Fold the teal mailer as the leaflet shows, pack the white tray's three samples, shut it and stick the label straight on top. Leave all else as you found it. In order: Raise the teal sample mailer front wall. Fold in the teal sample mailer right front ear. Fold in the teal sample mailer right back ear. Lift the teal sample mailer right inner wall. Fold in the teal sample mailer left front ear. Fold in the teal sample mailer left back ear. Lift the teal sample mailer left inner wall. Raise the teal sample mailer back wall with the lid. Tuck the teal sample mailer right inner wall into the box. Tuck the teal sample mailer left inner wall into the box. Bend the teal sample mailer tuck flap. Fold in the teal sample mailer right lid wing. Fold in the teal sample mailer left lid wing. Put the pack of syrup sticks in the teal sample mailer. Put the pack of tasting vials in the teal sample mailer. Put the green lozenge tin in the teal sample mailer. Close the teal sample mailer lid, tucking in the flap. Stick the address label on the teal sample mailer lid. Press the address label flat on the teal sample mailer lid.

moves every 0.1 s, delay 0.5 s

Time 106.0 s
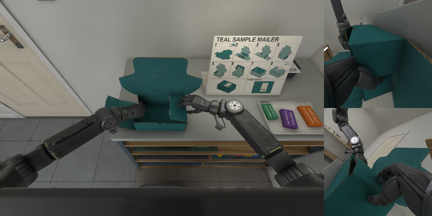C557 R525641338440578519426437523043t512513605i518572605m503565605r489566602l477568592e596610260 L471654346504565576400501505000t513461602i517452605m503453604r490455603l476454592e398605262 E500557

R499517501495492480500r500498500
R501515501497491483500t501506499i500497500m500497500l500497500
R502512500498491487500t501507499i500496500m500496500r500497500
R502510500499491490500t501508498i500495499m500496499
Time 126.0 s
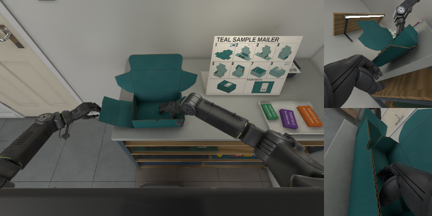C557 R506659339499600501416498554070t513498605i517581606m503580605r490581602l477581589e584606281 L422654340550579536436561453015t513475604i517447605m504447605r489446602l477444592e392603250 E500557

L536469503502509497500t500505500i500496500m500495500r500495500l500495500
L540474503501509498500i500497500m500495500e500496512
Rt500501501 L544481503500509499500t500504500i500496500m500494500r500496500l500496500
L546488502500508499500t500504500i500494500r500496500l500496500
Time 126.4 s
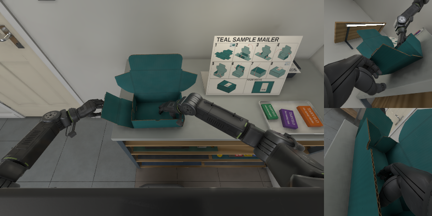C557 R506659339499600501416498554070t513498605i517581606m503580605r490581602l477581589e584606281 L432646340558573536438568462022t512478604i518443605m503443605r489443602l477441592e392603250 E500557

L545496502500507499500t500505500i500493500m500497500r500496500l500496499
Rm500507501 L543502502500505500500t500505500i500492500m500497500r500496500l500496499
L539508502500504500500t500504500i500493500m500496500r500496500l500496500
L535513502500503500500t500504500i501493500m500496500r500496500l500496500
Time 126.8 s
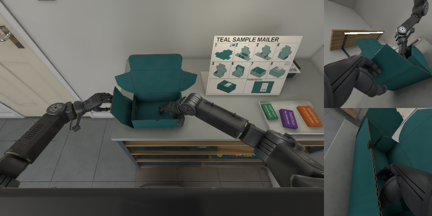C557 R506660339499600501416498554070t513498604i517581606m503581605r490581602l477581589e584606281 L445637341563571531436571469032t512483604i517439605m503437605r489437602l477436592e392602253 E500557

Rm500505501 L526515502498504504500t500501500i501498500m500499500r501500500l500501500
L518514501496505511500m500501500l500502500e500494517
Rm500504501 L511513501494506518500t501497500i500505501m500504500r500504500l500504500e491483521
L506514501493506522500t501491499i500505500m500502500
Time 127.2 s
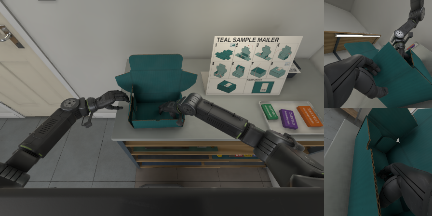C557 R506660339499600501416499554072t513498604i517581606m503582605r490581602l477581589e584606281 L457636342566571527435571473042t512488604i517432605m503434605r489433602l477431591e395604257 E500557

L503515501493506524500t501482497i499509499m500504499r500504500l500503500
L502516502493506524500t501484497i499508499m501505499l500503500
Rm500503501 L501517501493507524500t500493499i500505500m501506500
L502518501494508523500t500501501i500502500m500504500r500503499l500503500
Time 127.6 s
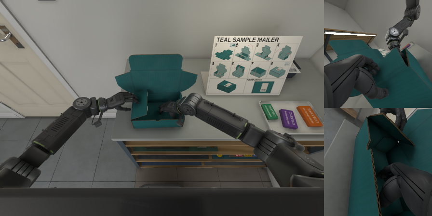C557 R506660339499600501416498554072t513498604i517581606m503582605r490581602l477581589e584606281 L466641342561577521427564475045t512489604i518430605m503432605r490433602l477431592e398605263 E500557

L502518501495508521500m500502500r500504499
L500515502496509518500t501499501i500502500m500503500l500504500
Rm500502500 L497513501497509514500t501495499i500503500m500504500r500501500l500504500
Rt499501500 L496510501498509510500t501493499i500504500m500504500l500501500
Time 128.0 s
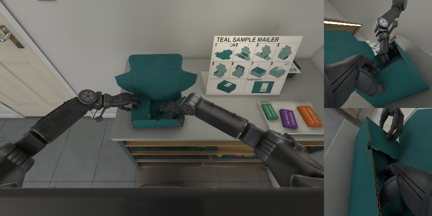C557 R506659339499600501416498554072t513498604i517581606m503582605r490581602l477581589e584606281 L466646342539591511412541476028t513476603i517437605m504435605r490435602l477435592e396598271 E500557

L496508500499508508500t500493498i500505499m500505499r500501500l500501500
Rm499501501 L496506500499508507500t500494498i500506499
L497506500499506507500t500494498i500507499m500506499
Rm500500501 L497507500499505508500i500509498r500502500
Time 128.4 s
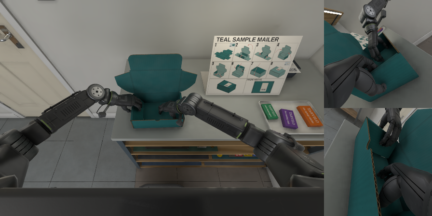C557 R506659339499600501416498554071t513498605i517581606m504583605r490581602l477581589e584606281 L465651342522598504404522483027t513477604i517438605m503437605r490436602l477438592e398596276 E500557

Rt499500500m500499501 L497506500499503508500t500494499i500510498m500507499
L496504499t500493498i500511498m500508499
Rt499499500m499498501 L496503499500501503500t500492498i500512498r500502500l500501500
Rm499497501 L496502499t500491497
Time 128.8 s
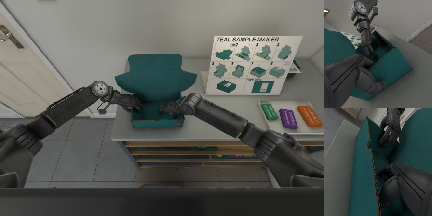C557 R506660339499600501416499554071t513499604i517581606m503583605r490581602l477581589e583606281 L464653342512599501401512493020t514471602i518439605m503438605r490437602l477438592e401595281 E500557

L496501499t500490496i500513497m501509498r500503500
Rm499497501 L496499499t500489496i500513497l500501500
Lt501488496i499514497
Rm499497501 Lt501488495i499515497m500509498r500504499
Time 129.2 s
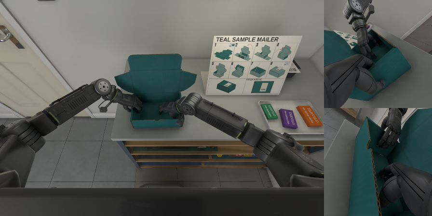C557 R506660339499600501416499554071t513499604i517581606m504583605r490581602l477581589e583606282 L464653343506600500400506495020t514470602i518438605m503438605r489438602l477439592e401594283 E500557

Lt501487494m500510497l500501500
Rm499496502 Lt501486494i500516496
R502508498499500499500 L497500500t501485494i500517496m501511497
Lt501484493i500517495l500501500
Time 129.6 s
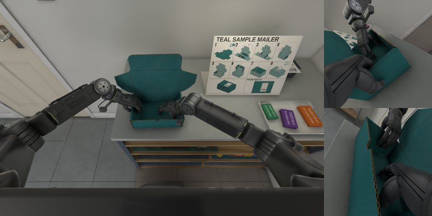C557 R506659339499600501416499554072t513498604i517581606m503582605r490581602l477581589e583606281 L464653342506600500400506496019t514470602i518439605m504438605r489438602l477440592e401594282 E500557

Lt501483492i500518495
Rm500495501 Lt501482492r501504499l500501500
L497498499t501481491i500518495m500511497
L497497499t502480490i500519494m500512496l500502500
L497496499
Rm499495501 L497495500
L498494500
Rm499494501
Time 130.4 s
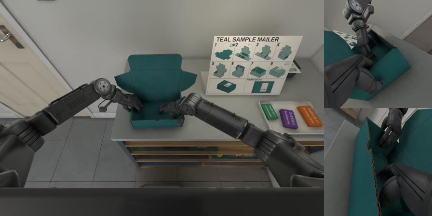C557 R506659339499600501416498554072t513498604i517581606m503582605r490581602l477581589e583606281 L464652342506600500400506496018t514469602i517439605m504439605r490439602l477441592e401593282 E500557

Lt501478490i499521494m500514496
Rt499501501
Rt499502501 Lt501479490r500503500l500502500
Lt501478489i499518494m501511496
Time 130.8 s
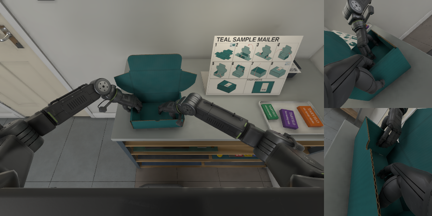C557 R506659339499600501416498554072t513497604i517581606m504582605r490581602l477581589e584606281 L464652342506600500400506496017t514469602i518440605m503439605r490439602l477442592e401593282 E500557

Rt500503500m500497501 Li499517494m501510497r500502500
Rt500508501i500497501 Lt502479489r500502500l499501500
Rt501513501i500494501m500496501 Lr500502500l499501500
L500502500500500498500t501483492i500512496m500507498
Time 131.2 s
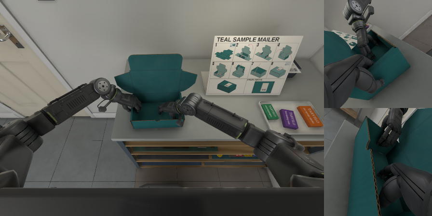C557 R506659339499600501416498554072t512497605i517581606m504581605r490581602l477581589e584606281 L464652341505600500400505496009t514466602i518445605m503444605r490442601l477443592e401593282 E500557

L499509500500500494500t500487494i500510497m500505498l500501500
L498516500500500492500t500490496i500508497l500501500
L498518500500499492500t499492497i500507498m500504499
L498522499500500494500t499494498i500506498l500501500
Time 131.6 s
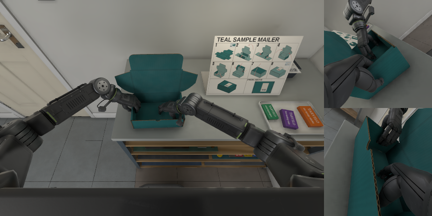C557 R506659339499600501416498554072t512497605i518581606m504582605r490581602l477581589e584606281 L463651342506600500400506496004t514465602i517448604m504448604r490445601l477445592e401593282 E500557

Rt501507500i500498500m500497500 L499521500t500494498m500503499
Rt501505501 L499520499t501495499i500505499e505505500
Rt500504500i500499499 L498521499t501494498i500503499m500501499
R501508500t500502500m500499500 L497521499t502492497i500503499m500501500
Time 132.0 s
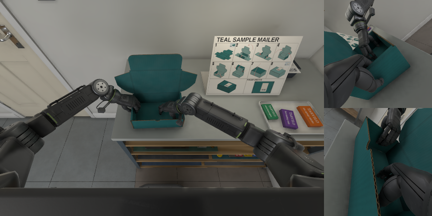C557 R506660339500600500416499554067t512501605i517578606m503581605r490581602l477581589e584606282 L463654342513599500401513496005t513465602i518448604m503448604r490446601l477446592e402595281 E500557

Rt500501500i500501500 L497521499
Rt500499500
Rm500499501
Rt501497500i500501500 L496516499
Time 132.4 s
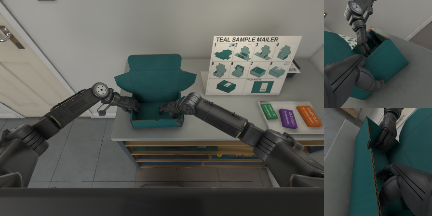C557 R506660340500600500416500554065t513502605i518578606m503580605r490581602l477581589e583606282 L463658343516599502401516497006t512468603i518450604m503450604r490446601l476446592e403597282 E500557

L496509499t501492498
Ri500501500 L496506499t500496499i500501500
Lt500501500i500501500l499500500
Rt500498500i500501500 L497506499i500499500m500499500r500499500l500499500
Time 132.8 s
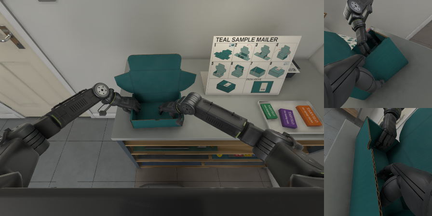C557 R506660340500600500416500554065t512502605i517578606m503581605r490581602l477581589e583606283 L463658344515599502401515497006t513468603i518450604m503450604r490446601l476446592e403597283 E500557

Lt500502500i500499500m500498500r500498500l500498500
Li500498500m500498500l500498500
Lr500501500l500499500
Li500500499m500499500l501499500
Li500501500
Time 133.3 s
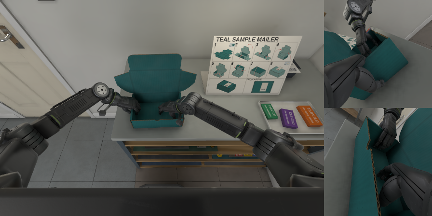C557 R506659339500600500416500554066t513501605i517580606m504579605r490581602l477581589e583606282 L463658343515599502401515497008t512470603i518449604m503449605r490446601l475445592e402596281 E500557

L497501499499499501500t500506500i500496500m500495500r500496500l501495500
L498492499499499504500t500510501i500492501m500492500r500493501l501493500
L499481499498499506500t500508501i500494501m500495501r500495501
L501470500498499507500t500510501i500491501m500492501r500492500l501493499
Rt500499500 L503461499499498507500t500508500
L504456498500495505500t500506500l500497500
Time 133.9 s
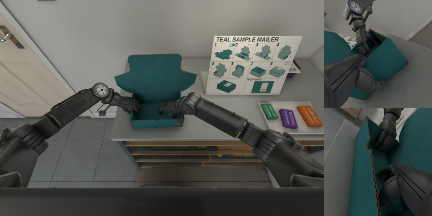C557 R506659339500600500416500554067t513501605i517580606m504579605r490581602l477581589e583606282 L463658343515599501401515497011t512471603i518448604m503447605r490446601l476442592e402596281 E500557

L504453498500492502500i500498500
L506453498500488500500l500501501
L506461499499489500500
L505476499
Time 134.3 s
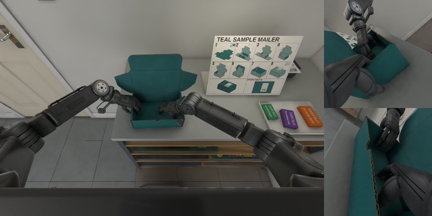C557 R506659339500600500416500554067t513499605i517580606m504577604r490581602l477581589e584606281 L463653342509600500401509496028t512480604i518440605m503439605r490439602l477435592e401594282 E500557

L503489500
L501497500500499500500e498496501
hold
L501500500
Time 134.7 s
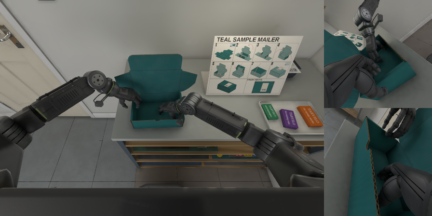C557 R506659339500600500416500554067t513499605i517580606m504577605r490581602l477581589e584606281 L464636342505600501401505486039t512486604i518435605m503435606r490434602l477432592e395586281 E500557

hold
L501498500499498499500
L500488500497489495500
L500475500494478492500r499501501l500501500
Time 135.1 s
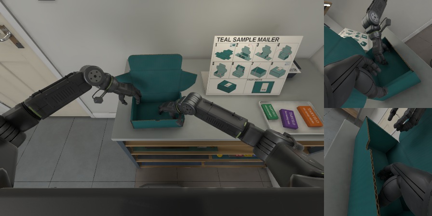C557 R506659339500600500416500554067t513499605i517580606m504578605r490581602l477581589e584606281 L465632342505600500402505482039t512486604i518435605m503435606r490434602l477432592e395585282 E500557

L500466499492470489500
L500462498491466487500t500499500i500501500m500501500
L500461498491465486500
L500460499491465486500
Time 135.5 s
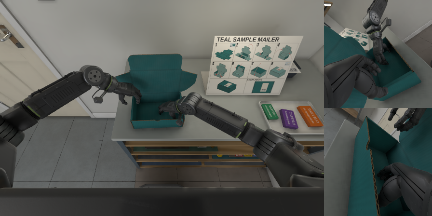C557 R506659339500600500416500554067t513499605i517580606m504578605r490581602l477581589e584606281 L465631342506600500403506479039t512486604i518435605m503435606r490434602l477433592e394584281 E500557

L503455503491465486500
L505449508491465486500
L509442514491465486500
L511437519491464486500
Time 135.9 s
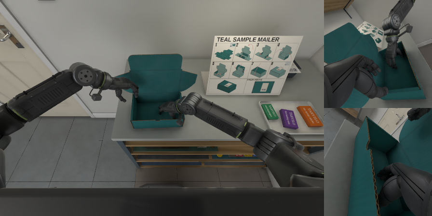C557 R506659339500600500416500554067t513499605i517580606m504578605r490581602l477581589e584606281 L465621341518598496415514450038t512486604i518436605m503435606r489435603l477433592e390582278 E500557

L512434521491464486500
L513435525491465486500e516489529
L513451538491467487500
L513469549492470488500
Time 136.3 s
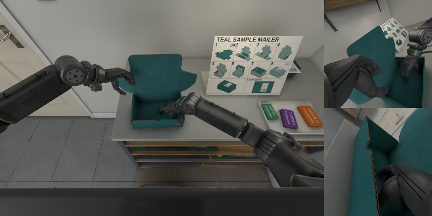C557 R506659339500600500416500554067t513499605i517580606m504578605r490581602l477581589e584606282 L466606343534594497443518420037t512486604i518436605m503436606r489435603l477433592e385578274 E500557

L510487542495479492500
hold
hold
hold
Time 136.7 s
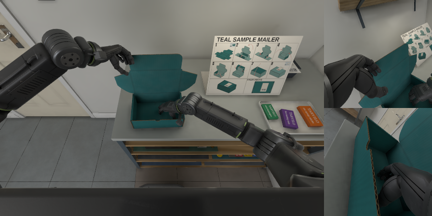C557 R506660339500600500416500554067t513499605i517580606m504578605r490581602l477581589e584606282 L470583352549587505486514402037t512486604i518436605m503436606r489435603l477433592e390574283 E500557

hold
hold
hold
hold
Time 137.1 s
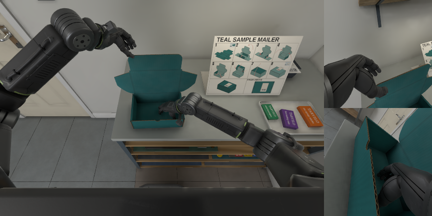C557 R506660339500600500416500554067t513499605i517580606m504577605r490581602l477581589e584606281 L473580362554584510504510401037t512486604i518436605m503436606r489435603l477433592e396575289 E500557

L503500500
hold
L503500500
hold
L502500500
hold
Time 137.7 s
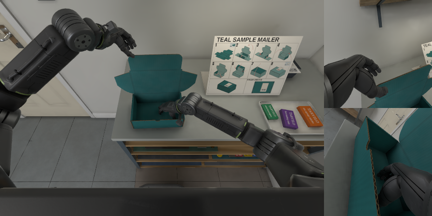C557 R506660339500600500416500554067t513499605i517580606m504578605r490581602l477581589e584606281 L473580362554583511505510401037t512486604i518436605m503436606r489435603l477433592e396575289 E500557

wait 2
Le494487500
Le490477500
Le488469500
Le488467499
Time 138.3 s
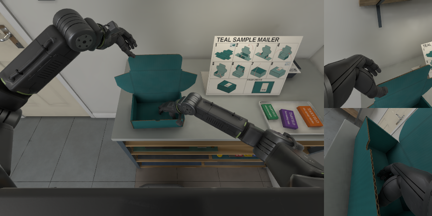C557 R506660339500600500416500554067t513499605i517580606m504578605r490581602l477581589e584606281 L473580362554583511505510401037t512486604i518436605m503436606r489435603l477433592e397575290 E500557

hold
Le496483500
hold
hold
hold
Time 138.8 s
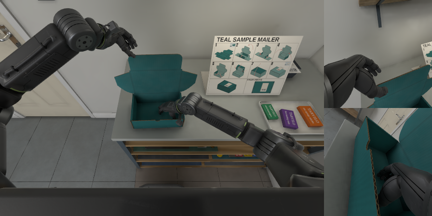C557 R506659339500600500416500554067t513499605i517580606m504578605r490581602l477581589e584606281 L474580362554583511505510401037t512486604i518436605m503436606r489435603l477433592e393567290 E500557

hold
L506508501499500500500m500501500r500502500l500502500
L512517502t501494499i499504499m500503499r500504500l500504500
L517524503t500498500i500502500m500503500r500503500l500500499
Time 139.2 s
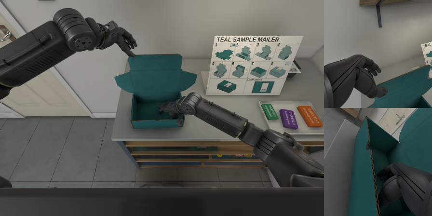C557 R506659339500600500416500554067t513499605i517580606m504578605r490581602l477581589e584606281 L473580362554583511505510401037t512486604i518436605m503436606r489435603l477433592e392563290 E500557

L518526503499500500500t500497500i500502500r500504500l500504500
L518526503t501488498i500506499m500504499l500503500
L517525502499500500500t500497500i500504500m500505500r500504500l500505500
L513518502t500498501i500503501m500505500r500506500l500505500
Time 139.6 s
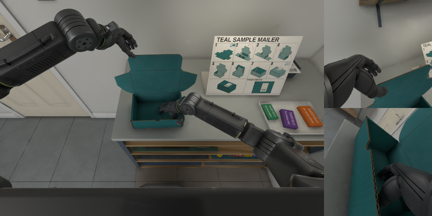C557 R506660339500600500416500554067t513499605i517580606m504578605r490581602l477581589e584606281 L474581363554583510505509401037t512485604i518436605m503436606r489436603l477435592e392563290 E500557

Lt499500502i500503501m500504501r500506500l500505500
Lt500498501i500505500m500505500r500506500l500505500
Lt500495500i500506500m500505500r500506500l500505500
Lt500494500i500506500m500506500r500506500l500505500
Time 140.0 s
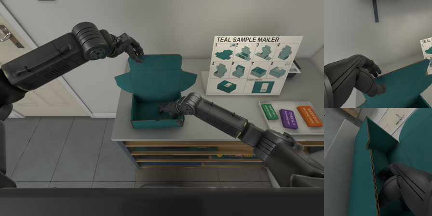C557 R506660339500600500416500554067t513499605i517580606m504578605r490581602l477581589e584606281 L479589364554584509505508400023t513477603i518442605m503441605r489441603l477439592e396567292 E500557

Lt500494500i500506500m500505500r500506499l500505500
Lt500494500i500506500m500506500r500506499l500506500
Lt500494500i500506500m500506500r500505500l500506500
Lt500494500i500506500m500506500l501506500
